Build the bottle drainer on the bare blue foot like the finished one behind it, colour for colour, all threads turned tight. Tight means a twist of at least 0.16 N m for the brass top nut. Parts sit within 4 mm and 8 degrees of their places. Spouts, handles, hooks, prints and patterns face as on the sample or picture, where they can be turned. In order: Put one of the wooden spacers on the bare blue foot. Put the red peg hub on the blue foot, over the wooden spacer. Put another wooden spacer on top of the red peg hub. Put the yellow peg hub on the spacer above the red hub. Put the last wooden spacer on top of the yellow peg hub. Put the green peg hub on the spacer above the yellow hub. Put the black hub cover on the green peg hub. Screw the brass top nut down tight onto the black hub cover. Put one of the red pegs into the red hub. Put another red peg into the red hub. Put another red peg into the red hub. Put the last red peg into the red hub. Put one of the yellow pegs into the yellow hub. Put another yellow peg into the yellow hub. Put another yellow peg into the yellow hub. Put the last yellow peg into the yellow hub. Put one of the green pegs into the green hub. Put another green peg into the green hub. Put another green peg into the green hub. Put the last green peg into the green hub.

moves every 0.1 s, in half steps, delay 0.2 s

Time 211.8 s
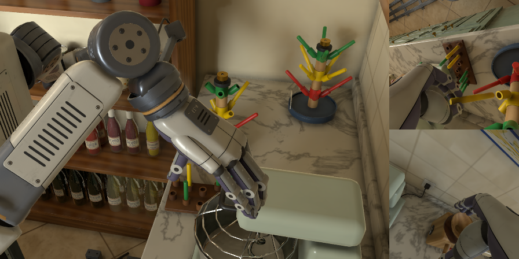C539 R505603349500600500593500464096t515488623i521606624m504606625r487607622l472604602e428597311 L491677506588546490543432559006t515464624i524443625m506444625r490458556l478458551e389671534

L524520508500500497500
L522520507
L511512506
L506506505
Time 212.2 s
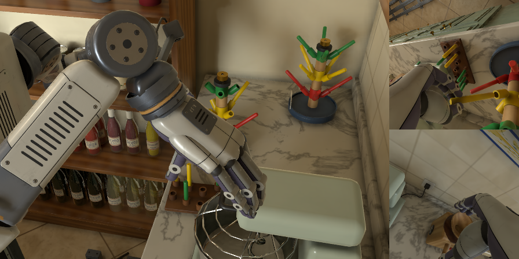C539 R505603349500600500593500464096t515488623i521606624m504606625r487607622l472604602e428597311 L494680508589545489542431559006t515464624i524443625m506444625r490458556l478458551e390672534

L505506504
L506508505
L508510506
L506508505
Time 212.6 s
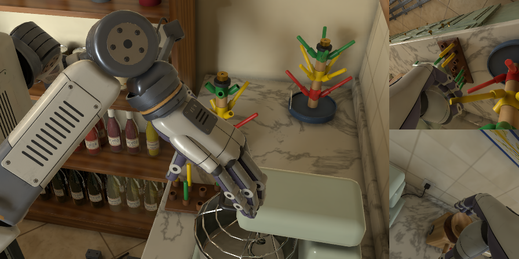C539 R505603349500600500593500464096t515488623i521606624m504606625r487607622l472604602e428597311 L495681508589545489542431559006t515464624i524443625m506444625r490458556l478458551e391672534

hold
hold
L504506505t502487496i499507498m500507497r500499500
L508508506t503481494i498509497m499509496
L511514508t503481493i498510497
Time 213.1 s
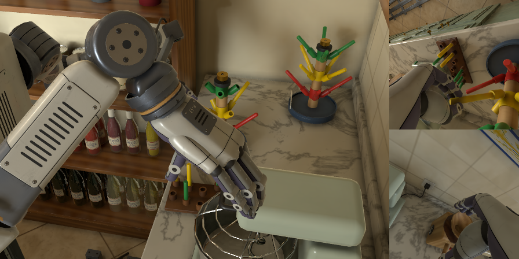C539 R505603349500600500593500464096t515488623i521606624m504606625r487607622l472604602e428597311 L496682509589545489542431559006t515464624i524443625m506444625r490458556l478458551e391672534

L516518512t503480493m499509496
L521524515m500510495
L525526516
L520522513
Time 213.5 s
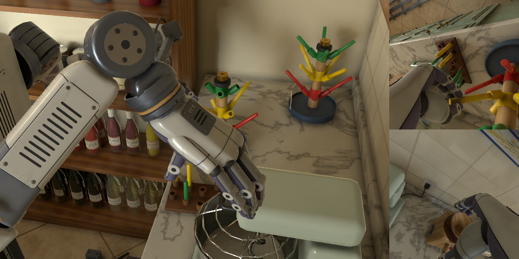C539 R505603348500600500593500464096t515488623i521606624m504606625r487607622l472604602e428597311 L497684510589545489542431559005t514464624i523444625m505444625r490457556l478458551e392672534

L511512508
L501504506499502502500
L499500504499506502500
L500498503
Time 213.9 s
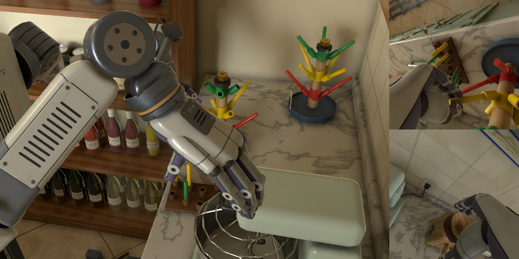C539 R504603348500600500593500464096t515488623i521606624m504606625r487607622l472604602e428597311 L499686511589545489542431559005t514464624i523444625m506444625r490457556l478458551e393672534

hold
L500500500
hold
Lt503485495i499507497m500507497
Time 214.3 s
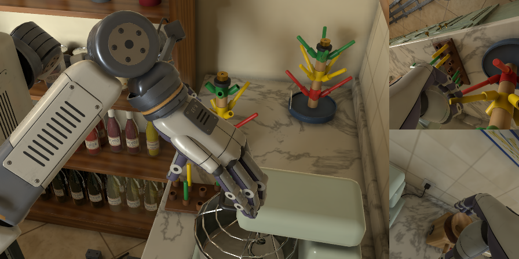C539 R505603349500600500593500464096t515488623i521606624m504606625r487607622l472604602e428597311 L498686511588546487544432558005t515464624i524444626m506444625r490457556l478458551e393672535

Lt501495498i500502499m500502499
Lt500501500i500499500m500499500
L500500500500498500500t500503500i500497500m500497500
L494498501t500505500i500495500m500495500
L478490503500500500500t500515500i501483500m500486499r500501502l500502504
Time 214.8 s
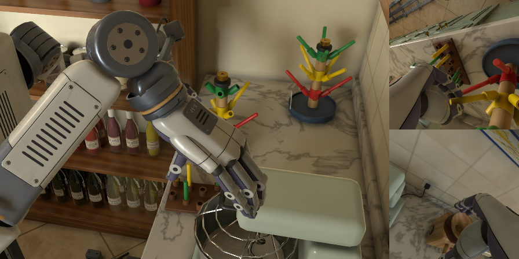C539 R505603349500600500593500464096t515488623i521606624m504606625r487607622l472604602e428597311 L498686511588546487544432558009t515466624i524442626m506442626r490457556l478458551e393672535

L460482503t500512500i499486500m500486500r500502506l500501503
L451490489491494506500t500507500i499492500m500491500r500501504l501502506
L451506472480486510500l501501504
L463522455472482514500r500500502l500500503
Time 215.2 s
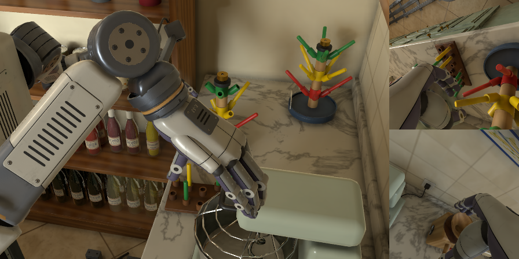C539 R505603349500600500593500464096t515488623i521606624m504606625r487607622l472604602e428597311 L492683511588546488544433560036t515479624i523427626m506428625r490459561l478460555e387672533

L475534449471478516500l500500502
L483538445471478516500r500500502l500500502
L482540447468478516500r500500502
L480538446468478516500r500500502
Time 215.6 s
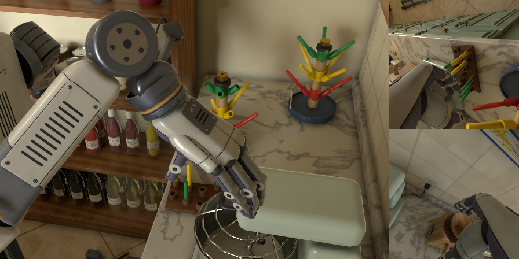C539 R505603349500600500593500464096t515488623i521606624m504606625r487607622l472604602e428597311 L486690501584553490539451578035t515478624i523428626m506428625r490459563l478461558e381677526

L479538447468478516500r500500502e476532445
L482536447469478515500
L484536448469478515500r500501501
L482536450471480516500r500501501
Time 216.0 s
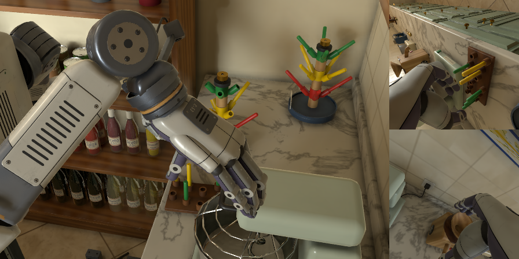C539 R505603349500600500593500464096t515488623i521606624m504606625r487607622l472604602e428597311 L481698490579560491530475592035t515478624i523428626m506428625r490459565l478461559e376683515

L483536453472480514500
L487528460476484512500e475504469
L489520472483488510500e478492496
L492510487e486488509
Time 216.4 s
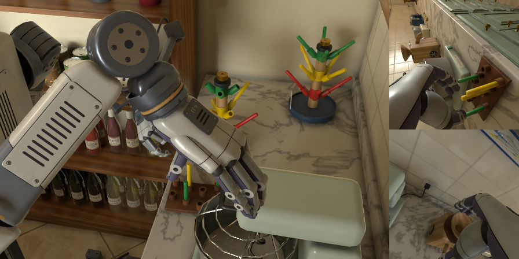C539 R505603349500600500593500464096t515488623i521606624m504606625r487607622l472604602e428597311 L478705481575566489518496598035t515478624i523428626m506428625r490460566l478461559e371686506

L498504496497498500500e494496505
hold
hold
L508518499t500495500i500506500m500505500
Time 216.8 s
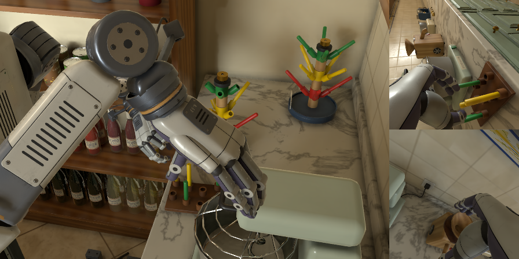C539 R505603349500600500593500464096t515488623i521606624m504606625r487607622l472604602e428597311 L477706479573567489515500599035t515478624i523428626m506428625r490460566l478461559e369685507

L520534497
L524540498t500495500i500506500m500505500
L521536498t500495500i500505500m500505500
L512524497t500498500i500501500m500502500
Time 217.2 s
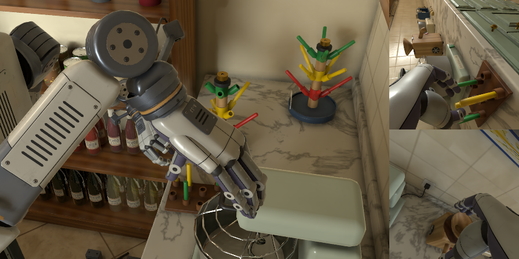C539 R505603349500600500593500464096t515488623i521606624m504606625r487607622l472604602e428597311 L480711478574567489515500599025t515474624i523434626m506433625r490460566l478461559e372687506

L507512498t500496499i500503499m500502499r500500499
Lt500498500i500501500m500502500r499500500
Lt500497499i500503499m500502499
Lt500494498i500504499m500504499r500500498l500500498
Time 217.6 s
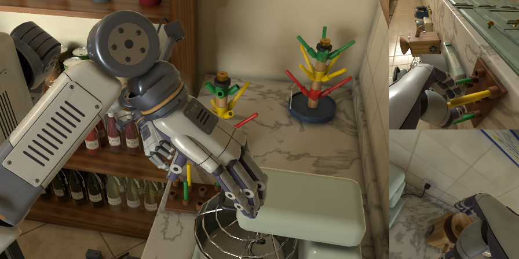C539 R505603349500600500593500464096t515488623i521606624m504606625r487607622l472604602e428597311 L482715478574567489515500599018t515470624i523437625m506436625r490460565l478461559e373688506

Lt499500500i501500500m500500501r500500501l500500501
Lt500499501i500503501m500503501
Lm500504501
Lt500497501i500505500m500505500
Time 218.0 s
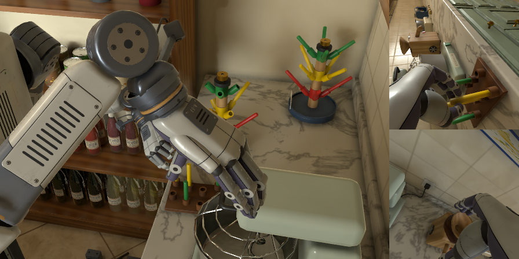C539 R505603349500600500593500464096t515488623i521606624m504606625r487607622l472604602e428597311 L482715478574567489515500599014t515468624i524439625m506438625r490460566l478461559e373688506

Lt500496500i500506500m500506500
Lt500500499i500506500m500506500
Lt500496499i499502499m500502499r500500499
Lt501490497i499502498m500502498r500500498l501500498
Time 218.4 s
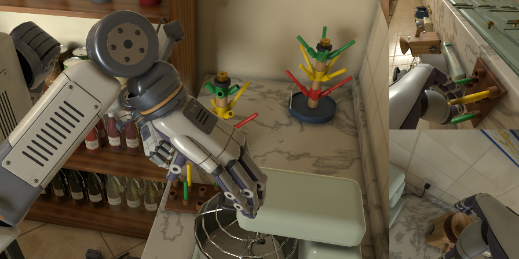C539 R505603349500600500593500464096t515488623i521606624m504606625r487607622l472604602e428597311 L482715478574567489515500599009t515468625i524444626m506444626r490460567l478461560e373688506

Lt501484496i499502498m500502497r500500497
L500496500i499504498m499504497r500500497l501500497
L500478500t501488496i499506498m499506497r500500497
L500454503i499507498m499507497r500500497l501500497
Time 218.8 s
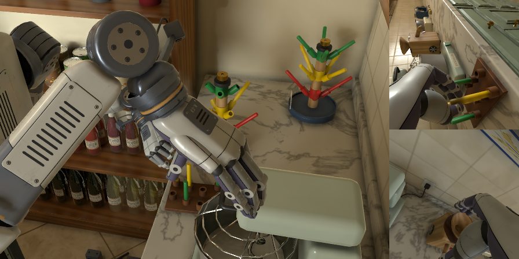C539 R505603349500600500593500464096t515488623i521606624m504606625r487607622l472604602e428597311 L482715478574567489515500599007t515464624i524443626m507442625r490460564l479461558e373688506

L500430510497498500500r500500497e507494518
L498418523493492500500t501489497r500500497l500500498e505492516
L495430551484484501500r500499497l500500498e490492507
L491454576477476501500
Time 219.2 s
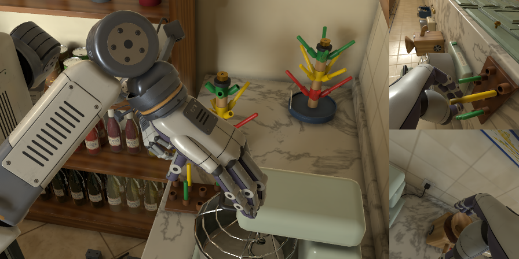C539 R505603349500600500593500464096t515488623i521606624m504606625r487607622l472604602e428597311 L482702480574567489513502599007t515465624i524444626m506443625r490460560l479460555e374686509

L489468592473470500500r500499498l500499498
L490470594471468499500
L494470592473470500500
L497470592473470500500r500499498l500499499
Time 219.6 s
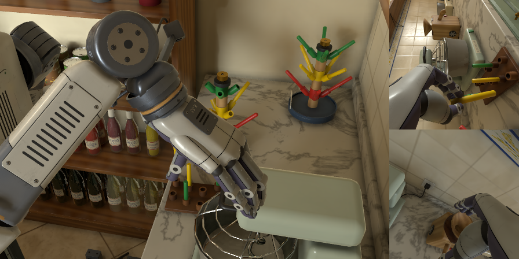C539 R505603349500600500593500464096t515488623i521606624m504606625r487607622l472604602e428597311 L480693497575565491494520598007t515465624i524444625m506443625r490459558l478460553e369685508

L503470590473470500500
L510470587473468500500
L520470587473468500500r500498499l500499499
L524470585473470500500
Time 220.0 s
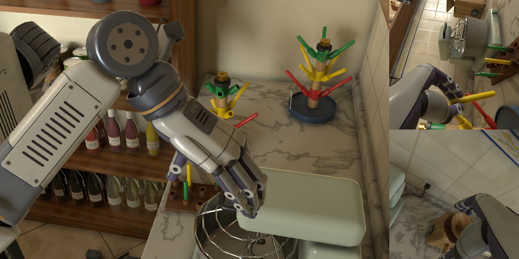C539 R505603349500600500593500464096t515488623i521606624m504606625r487607622l472604602e428597311 L480687516577564495474539588006t515465624i524444625m506443625r490458556l478459552e370685508

L533470584473470500500
L539470581473470500500
L545470581472468501500
L545470581472468501500
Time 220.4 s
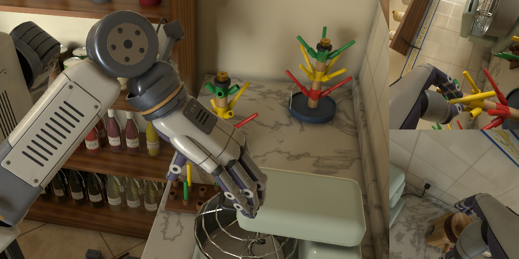C539 R505603349500600500593500464096t515488623i521606624m504606625r487607622l472604602e428597311 L487681534577563498457555572006t515465624i524444625m506443625r490457555l478458551e376685512

L545470578474470501500
L545474571476472499500
L539492541483480500500
L532512511490488500500e514504501
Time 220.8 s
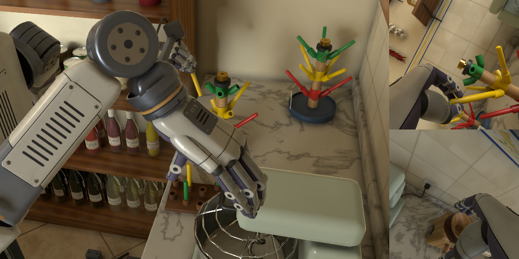C539 R505603349500600500593500464096t515488623i521606624m504606625r487607622l472604602e428597311 L496675550577564502443566549006t515465624i524444625m506443625r490457555l478458551e385684518

L518516493497494500500
hold
hold
hold
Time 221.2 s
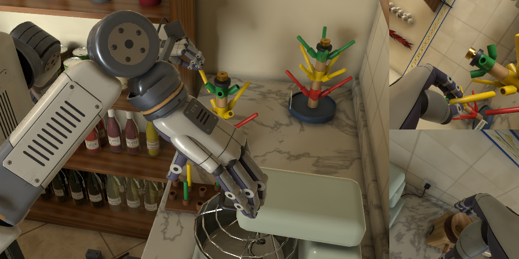C539 R505603349500600500593500464096t515488623i521606624m504606625r487607622l472604602e428597311 L500677551577564503441568543006t515465624i524444625m506443625r490457555l478458551e387685518

L504512491
L510520480499502502500
L510520480
L507512488
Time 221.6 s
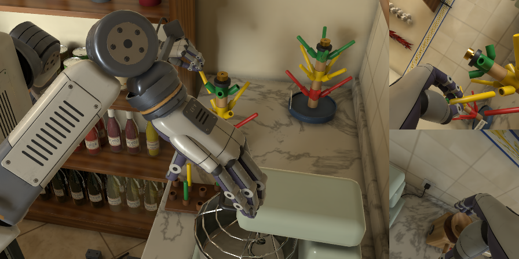C539 R505603349500600500593500464096t515488623i521606624m504606625r487607622l472604602e428597311 L501679549576564503441568543006t515465624i524444625m506443625r490457555l478458551e387686517

L505508494
L504508495
L505508494
L504510491
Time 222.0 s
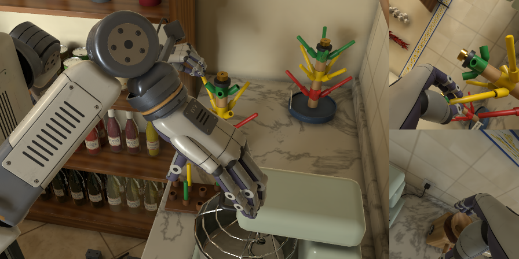C539 R505603349500600500593500464096t515488623i521606624m504606625r487607622l472604602e428597311 L502681547576565503441568543006t515465624i524444625m506443625r490457555l478458551e387687516

hold
hold
hold
L503502500
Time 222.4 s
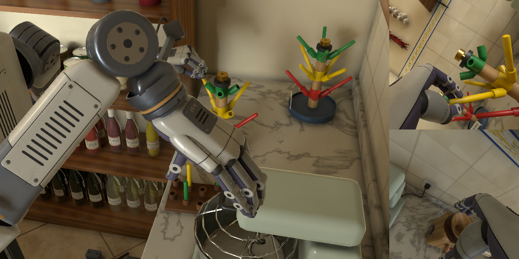C539 R505603349500600500593500464096t515488623i521606624m504606625r487607622l472604602e428597311 L503682546576565503441568543006t514465624i524445625m506443625r490457555l478458551e388687515

Lt503486495i498506497
L504504498t503481493i498509496m500509496
L505508494t503480492
L507512490m500510496
L511518486i498510497
L514524481
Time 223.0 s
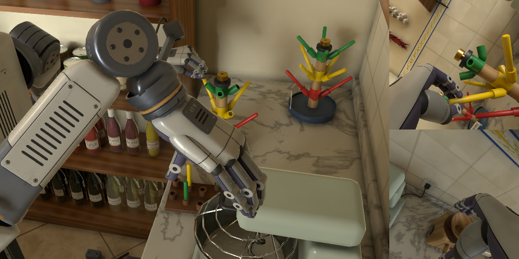C539 R505603349500600500593500464096t515488623i521606624m504606625r487607622l472604602e428597311 L503682545576565503441568543005t514464624i524445625m506443625r490457555l478458551e388688514

L515528479
L514522485
L508512493
L503502500
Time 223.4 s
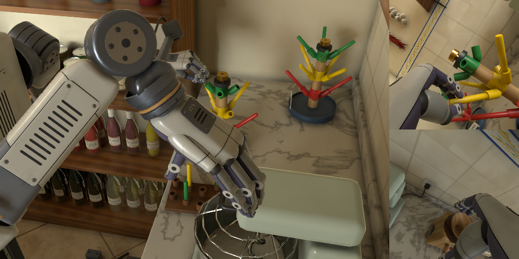C539 R505603349500600500593500464096t515488623i521606624m504606625r487607622l472604602e428597311 L505686543577564503441568543005t514465624i524446625m507444625r490457555l478458551e389689512

L500498503t505479493i498508496m499509496
hold
hold
Lt503482493m499508496
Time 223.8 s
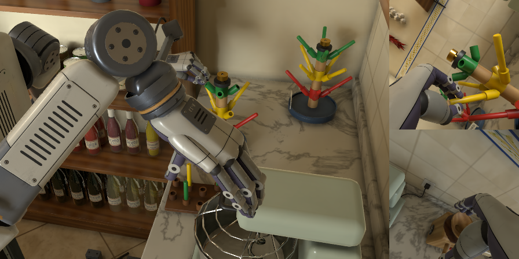C539 R505603349500600500593500464096t515488623i521606624m504606625r487607622l472604602e428597311 L505685543576565502441568543005t515465624i524446625m507443625r490457555l478458551e389689513

Lt504480492m499510495
Lt503485495i498507498m500507497
Lt501495499i499502499m500503499
L502498501499500502500t500501500i500499500m500499500
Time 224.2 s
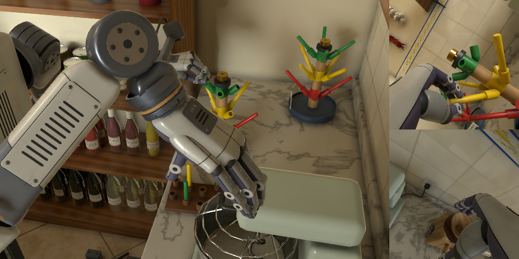C539 R505603349500600500593500464096t515488623i521606624m504606625r487607622l472604602e428597311 L505685543576565502441568543006t515464624i524445625m506443626r490457555l478458551e389689513

L499498502t500503500i500497500m500497500
L496496502t500504500i500495500m500495500
L484486501t500514499i501488500m500486499r500502504l501502503
L469478495503502500500t500512500i500486500l501503504
L452480477509506502500t500508500r500502507l500501504
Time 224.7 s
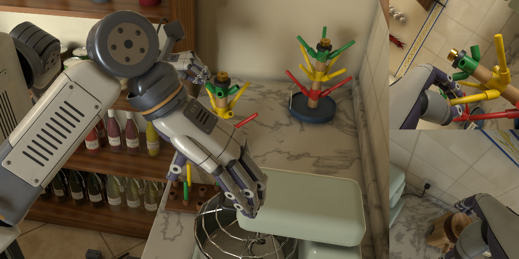C539 R505603349500600500593500464096t515488623i521606624m504606625r487607622l472604602e428597311 L504685543576565502440568543014t515469625i524441625m506439626r490457556l478458551e388688513

L443488456515514504500r500500504l500501502
L448506436521520505500r500500502l500500502
L456522422525524506500t500499500r500500502e449490482
L462532417525524506500l501500502
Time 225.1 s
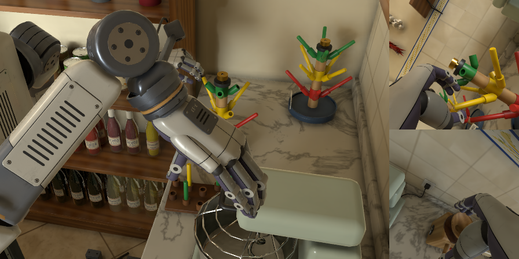C539 R505603349500600500593500464096t515488623i521606624m504606625r487607622l472604602e428597311 L495681537575566502442564551036t515479625i524428625m506428625r490459562l478460555e378687511

L463532418525526506500r500500502
L469532417526526509500r500500502l500500502
L476532415526526509500l500500502
L483532415527526507500r500501501e473478513
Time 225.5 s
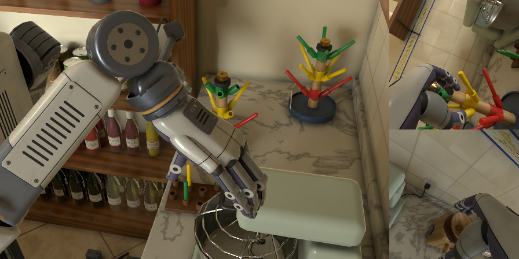C539 R505603349500600500593500464096t515488623i521606624m504606625r487607622l472604602e428597311 L487688520572569502450549571035t515478625i524428625m506428625r490459564l479460557e369685507

L490532416525526506500r500501501e477470531
L499532414525526506500
L505532412525524506500
L511532411527524507500
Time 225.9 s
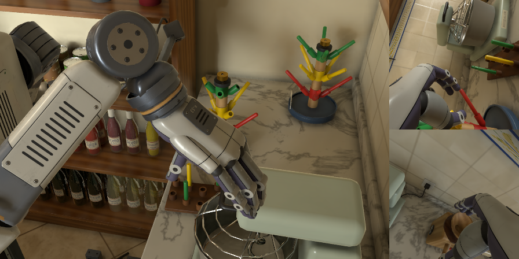C539 R505603349500600500593500464096t515488623i521606624m504606625r487607622l472604602e428597311 L483694503569572503462532587035t515478625i524428625m506428625r490460566l479460559e366681511

L515530412526524509500
L519530414524526508500
L518528419522524507500
L513522435519518504500e550520502
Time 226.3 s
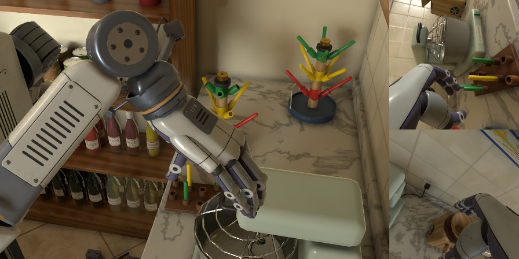C539 R505603349500600500593500464096t515488623i521606624m504606625r487607622l472604602e428597311 L486701485566575506477513596035t515478625i524428625m506428625r490460566l479460559e374682515

L509516454512512504500e538516496
L505508476506508502500
L502502491
hold
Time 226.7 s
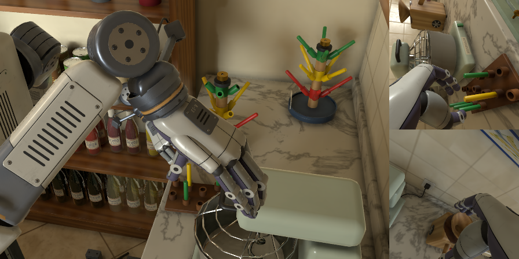C539 R505603349500600500593500464096t515488623i521606624m504606625r487607622l472604602e428597311 L488705473564576507489500599035t515478625i524428625m506428625r490460566l479460559e382685515

hold
L509518502t500495500i500504501m500505501
L518536503m500510501
L520542503t500495500i500505500m500505500
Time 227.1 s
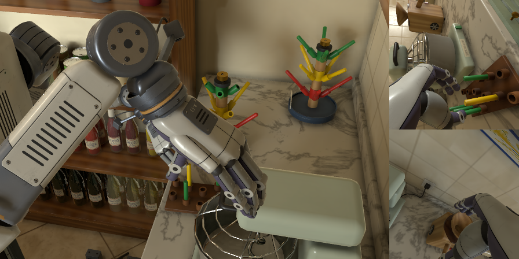C539 R505603349500600500593500464096t515488623i521606624m504606625r487607622l472604602e428597311 L489707472564576507489500599034t515477625i524429625m506428625r490460566l479460559e382686515

L516536502t500495500i500506500m500505500
L512524501t500498499i499503499m500502499
L506514499t501494499i499504499m500505499r500500498l500500499
Lt500499499m500501499r499500500l500501500
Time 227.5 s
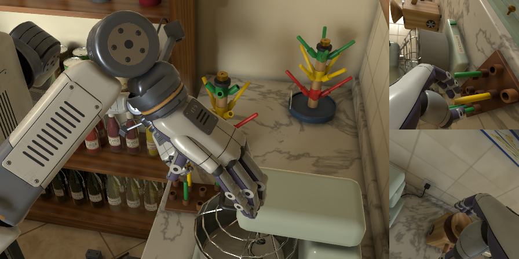C539 R505603349500600500593500464096t515488623i521606624m504606625r487607622l472604602e428597311 L492714473564576507489500599020t515471624i524435626m506436625r490460566l479460559e384687514

Lt500495499i500504499m500502499r500500499l500500499
Lt500503501i500498501m500499501r500500501l500500501
Lt500499500i500499500m500501500l501500500
Lt500499501i500502501m500503501l501500501
Lt500496500i500505500m500505500
hold
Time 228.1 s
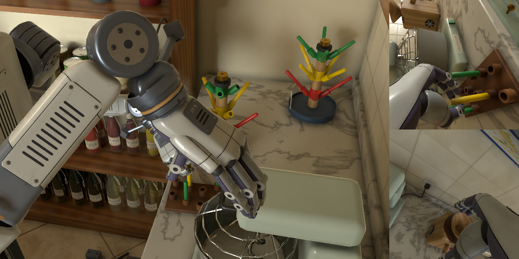C539 R505603349500600500593500464096t515488623i521606624m504606625r487607622l472604602e428597311 L493715473564576507489500599016t515469624i523437625m506438625r490460566l479461559e384687514

Lt500496500i500506500m500505500
Lt500501500m500501500
Lt499500500i500502500
Lt500495499i500501499m500502499r500500499
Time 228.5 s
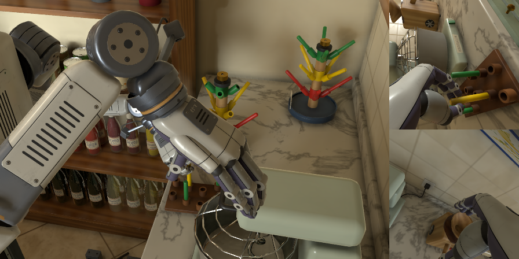C539 R505603349500600500593500464096t515488623i521606624m504606625r487607622l472604602e428597311 L492715473564576507489500599009t515466625i524442626m506443626r490460566l479461559e384687514

Lt501489497i499502498m500504498r500500497l500500498
L500496500t501490497
L500478500i499504499m499505498r500500497l501500497e506502499
L502454501r500500497e512500504
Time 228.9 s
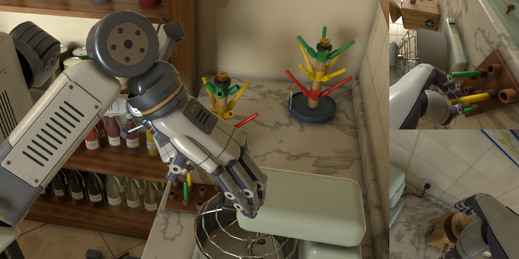C539 R505603349500600500593500464096t515488623i521606624m504606625r487607622l472604602e428597311 L492715473564576507489500599007t515465624i523443625m507443625r490460564l479461558e384687514

L506426502503498502500i500505499r500500497l501500498e529498514
L512406504506496505500m500505498r500500497l500500498e554496525
L531402508517490507500t501491498r500500497l500500498
L549406514526484512500m500505498l500500498
